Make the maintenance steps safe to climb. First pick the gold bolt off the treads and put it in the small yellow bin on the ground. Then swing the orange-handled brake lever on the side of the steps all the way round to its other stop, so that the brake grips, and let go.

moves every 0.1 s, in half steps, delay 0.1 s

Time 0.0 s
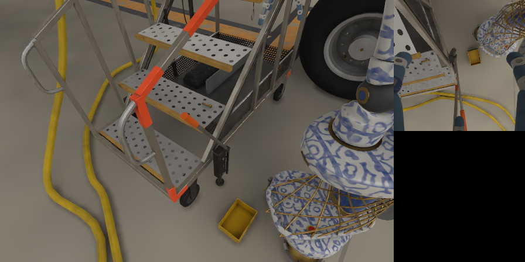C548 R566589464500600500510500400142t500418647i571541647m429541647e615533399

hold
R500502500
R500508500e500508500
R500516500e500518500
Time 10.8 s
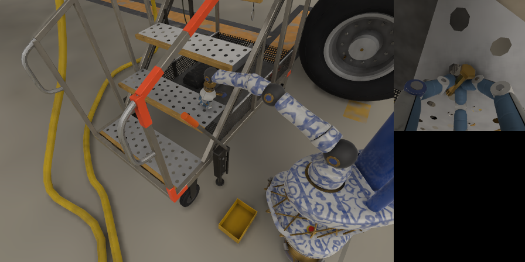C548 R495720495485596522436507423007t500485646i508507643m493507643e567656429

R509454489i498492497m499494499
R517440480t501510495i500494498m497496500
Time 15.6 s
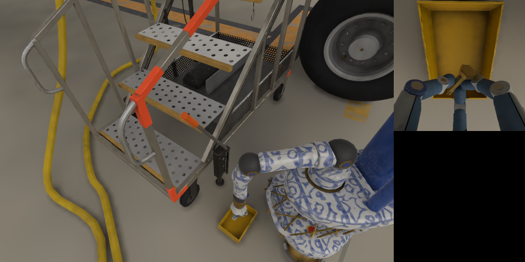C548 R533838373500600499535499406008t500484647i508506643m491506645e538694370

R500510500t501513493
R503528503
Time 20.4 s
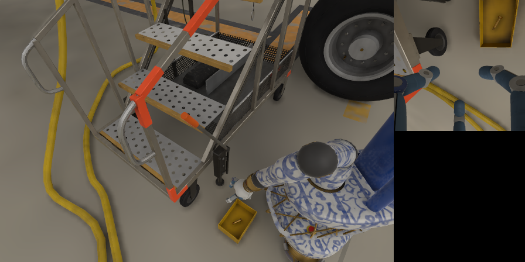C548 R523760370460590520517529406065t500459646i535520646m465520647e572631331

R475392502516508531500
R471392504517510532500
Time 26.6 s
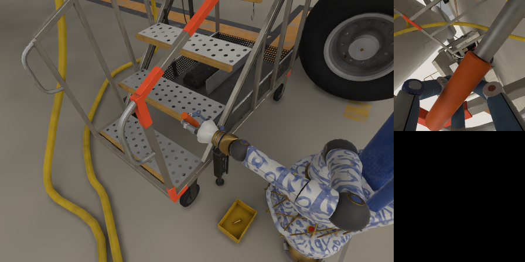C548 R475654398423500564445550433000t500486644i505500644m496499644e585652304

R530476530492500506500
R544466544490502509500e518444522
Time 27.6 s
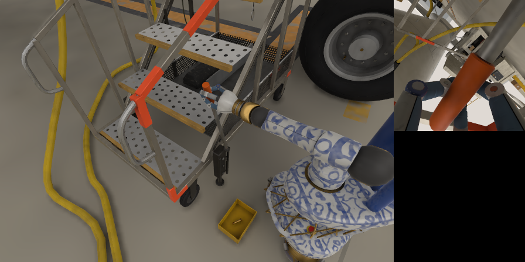C548 R497640423422500563439523424000t500491642i505504645m496505645e596622322

R584484596480502515500
R584488596480502515500
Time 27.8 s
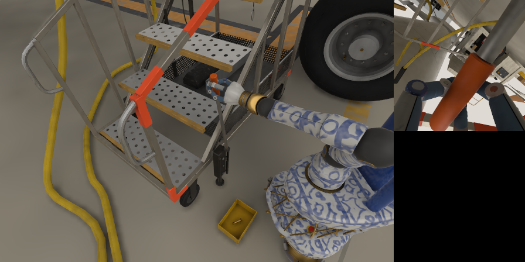C548 R503637432422500563438514423000t500491642i505504645m496505645e600615330

R586494597479502516500
R586500597479502516500
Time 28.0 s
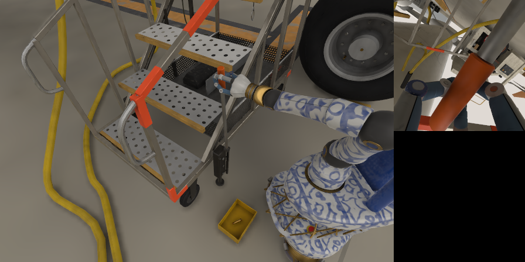C548 R510636440422500563437506422000t500491642i505504645m496505645e605609339

R584508596480502515500
R584512596480502515500e513482566
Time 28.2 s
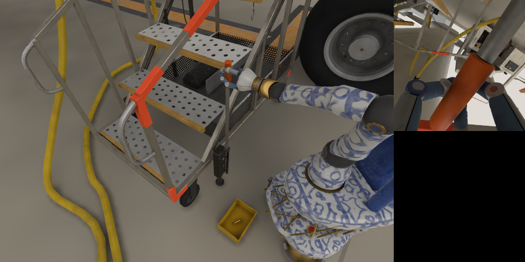C548 R519635451422500563437496422000t500491642i505504645m496505645e610604351

R584518596480502515500e497488560
R583524595480502515500t500519487m532479468e496490567
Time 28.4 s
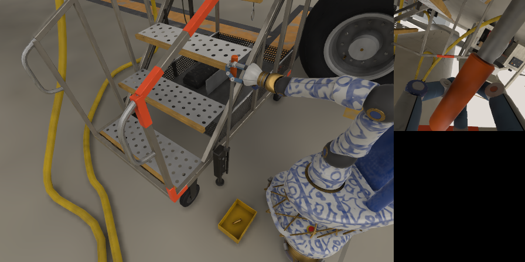C548 R525636458422500563438490423000t500491642i505505645m496505645e610604353

R584530593479502516500e506490578
R582534592479502516500e521490588
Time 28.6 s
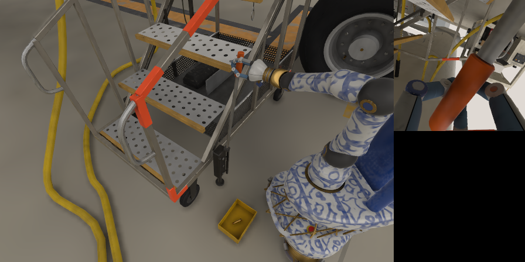C548 R532637466422500563438481424000t500491642i505505645m496505645e609603359

R578536585480502515500e540492593
R571538577484502513500e557496591
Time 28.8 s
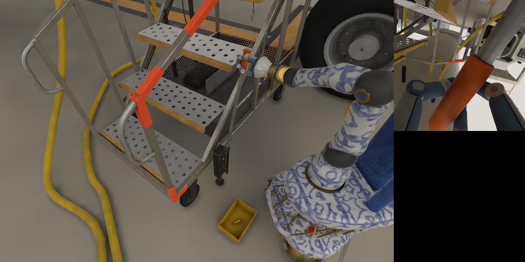C548 R539640475422500563439473425000t500492642i505505645m496505645e610602368

R562536567485502511500e562502582
R552534556487502510500
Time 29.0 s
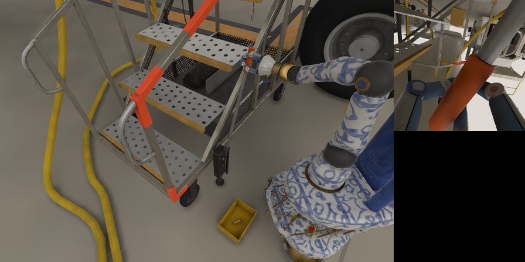C548 R544642482422500563441466427000t500492642i505505644m496505645e615601376

R541528542489500507500
R534524534491500505500
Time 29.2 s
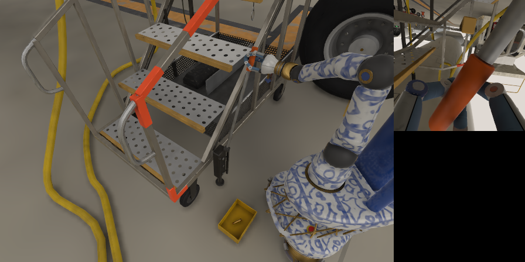C548 R548644487423500563442461428000t500492642i505505644m496505645e621601383

R525520523
hold
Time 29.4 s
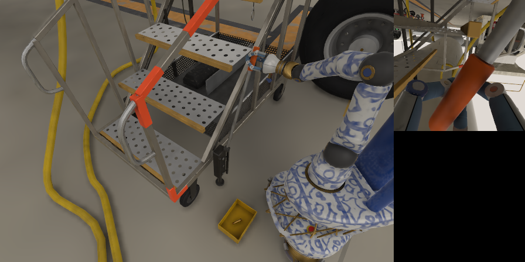C548 R551646489422500563443459429000t500492642i505504645m496505645e623602386

R517514511499502502500
hold
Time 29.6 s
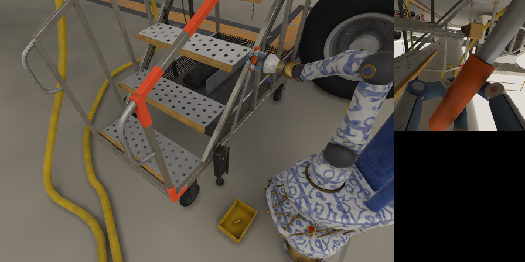C548 R551646490422500563443458429000t500492642i505504644m496505645e624602387

hold
hold
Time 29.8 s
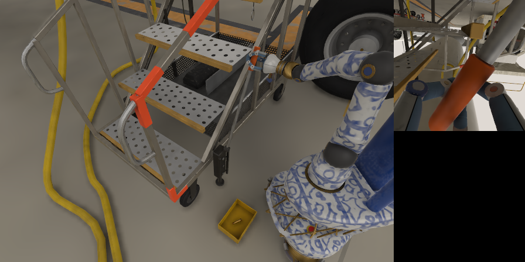C548 R551646490423500563443459429000t500492642i505505644m496505645e624602387

R517514514496500502500
R520516517
R523518519496502502500
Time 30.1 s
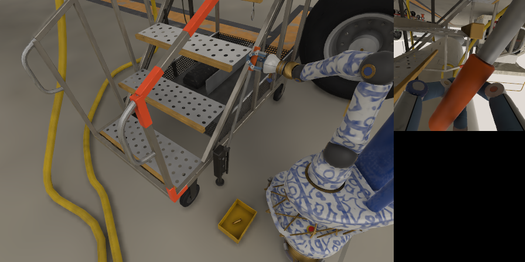C548 R551646490422500563443458429000t500492642i505505644m496505645e624602387

R523518519495502503500e528506523
R523518519e531508526
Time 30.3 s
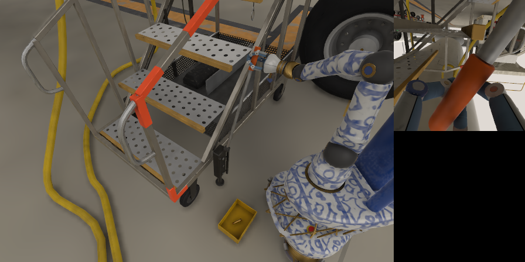C548 R552647491422500563443458430000t500492642i505505644m496505645e625602388

R523518519e525508523
R522518518496500505500e521508522
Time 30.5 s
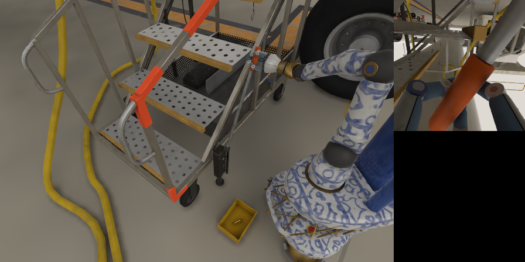C548 R553647492423500563443456430000t500492642i505505644m496505645e627603390

R522518518e521508522
R523520519496502502500
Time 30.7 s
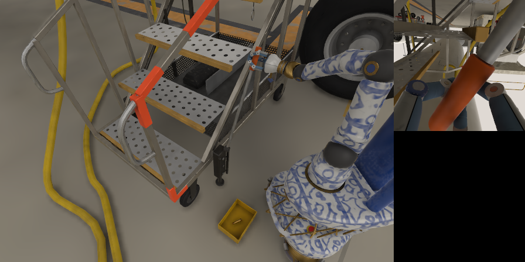C548 R553648493422500563444455430000t500492642i505505645m496505645e628603391

R525520523496502502500
R502502504500500500500
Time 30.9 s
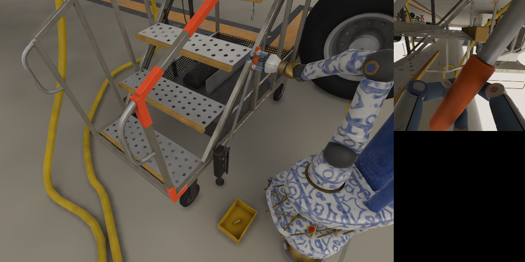C548 R553648493422500563444455430000t500493641i504506645m495507645e629603392

hold
hold
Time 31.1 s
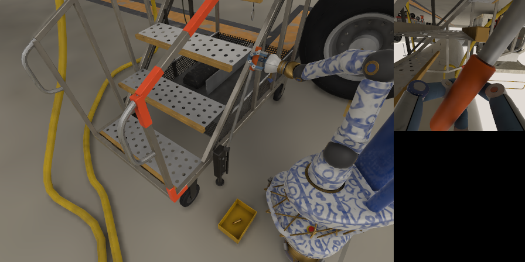C548 R553648493423500563443456431000t500493642i505505644m495505645e628603390

hold
R506504508
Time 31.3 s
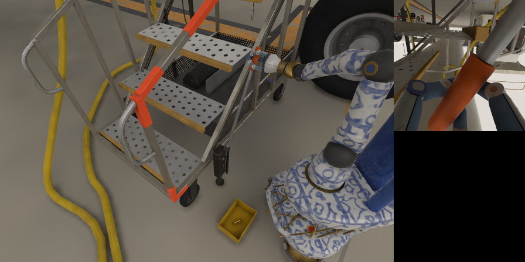C548 R553647493422500563444456430000t500492642i505504644m496504645e628603390

R505504507
R502500501500500500500
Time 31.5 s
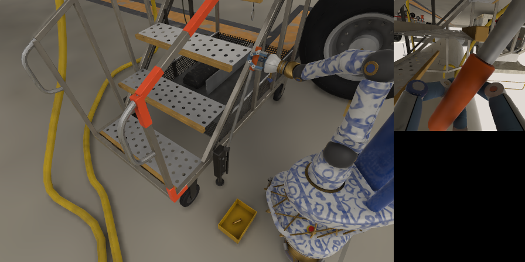C548 R553647493422500563444456430000t500492642i505504644m496504645e628603391

hold
hold
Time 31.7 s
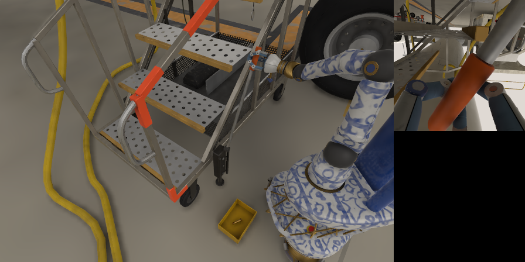C548 R553647493422500563444456430000t500491642i505503644m496503644e628603390

hold
R500500500
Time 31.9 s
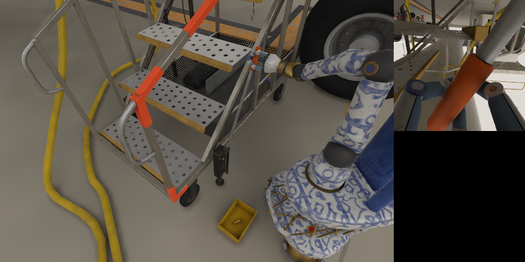C548 R553647492422500563444456430000t500491642i505502644m496502644e628603390

hold
Ri469483469m532482468
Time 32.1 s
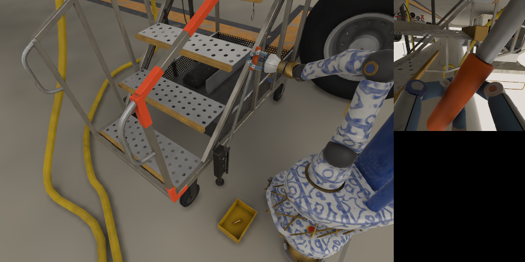C548 R553647492422500563444456430000t500490642i505502644m496502644e628603390

Rm531482469
Ri470483470m530482469
Rt500516490i476486476m525485475
Rt500500498i496497492m504497492
Rt500483504i519511502m480510502
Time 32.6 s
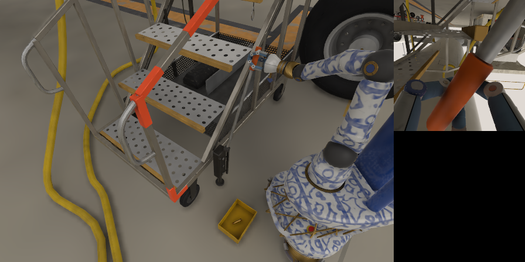C548 R553647492422500563444456430000t500490642i505501644m496501644e628603390

Rt500478505i527515504m472515504
Rt500480504i527516505m472516505
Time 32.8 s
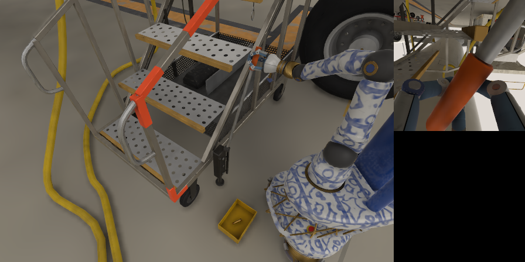C548 R552647492422500563444456430004t500486642i508503642m492503642e628603390

R500500500t500491501i513508502m487508502
Rt500498500i503502500m497502500
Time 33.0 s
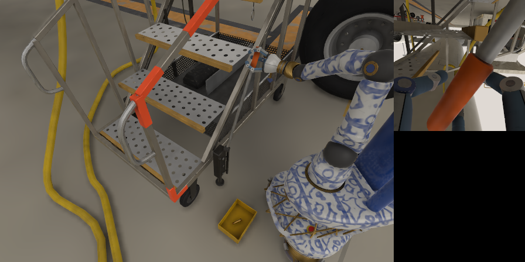C548 R553647492422500563444456430051t500468646i530516646m470516647e628603390

Ri498500500m502500500
hold
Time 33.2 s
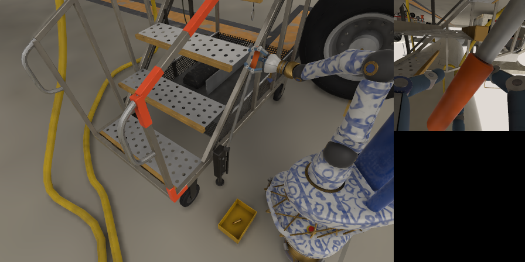C548 R553647492422500563444456430052t500467646i531516646m469516647e628603390

Ri498500500m502500500
hold
Rt500498500i501501500m499501500
R507500498t500493500i506504500m494504500
R516502493499500502500t500487500i510506500m490506500
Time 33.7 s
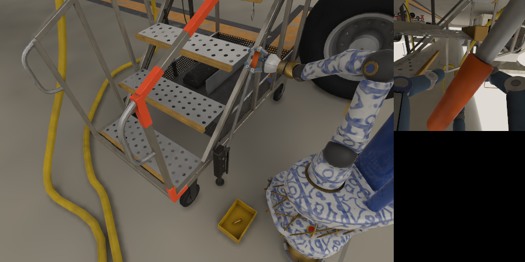C548 R553647492422500563444456430051t500467646i530516646m470516647e628603390

R528502482t500484500i513508500m487508500
R534500471t500483500i515509500m485509500
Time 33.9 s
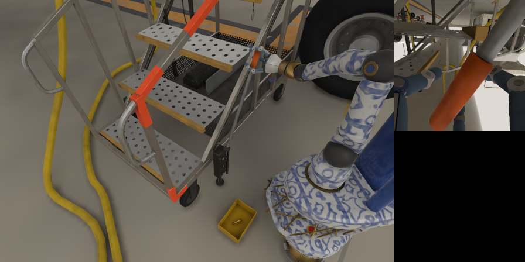C548 R555648492422500563444455430063t500460646i535519646m465519647e627603389

R542498462t500487500i512507500m488507500
R550500456
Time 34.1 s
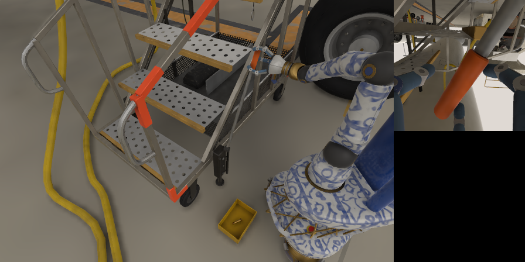C548 R558648489422500563444455430084t500449647i543525647m457525647e624602384

R553500455
R545498462
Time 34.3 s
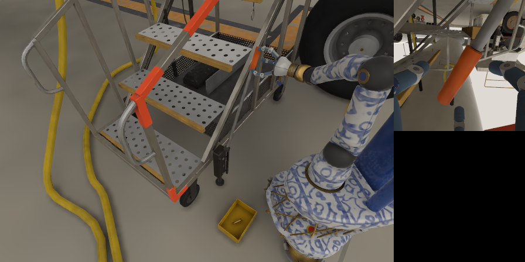C548 R564648484422500563444455431097t500443647i549528647m451528647e617601378

R533498473
R524500481e476504488
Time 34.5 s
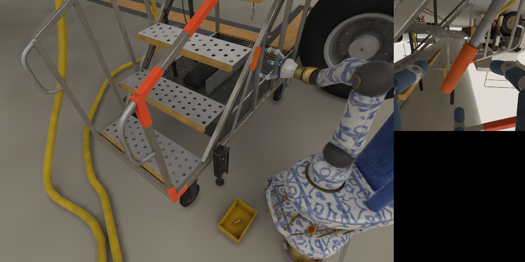C548 R570648479422500563444455431099t500442647i550529647m450529647e610602372

R515500489
hold
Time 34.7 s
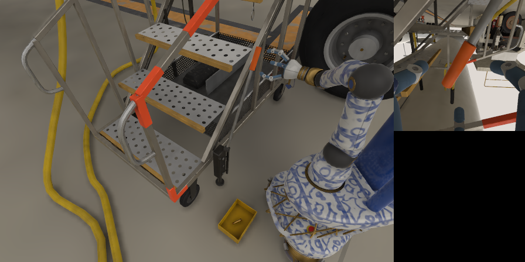C548 R572648477422500563444455431099t500442647i550529647m450529647e608602372

hold
hold
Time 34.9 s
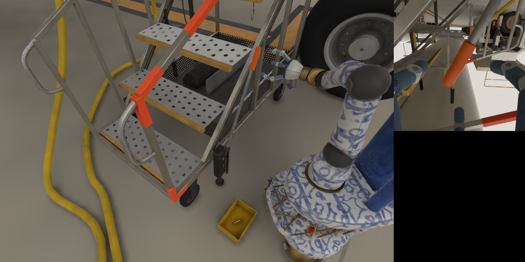C548 R573648477422500563444455430099t500442647i550529647m450529647e608602372

hold
hold
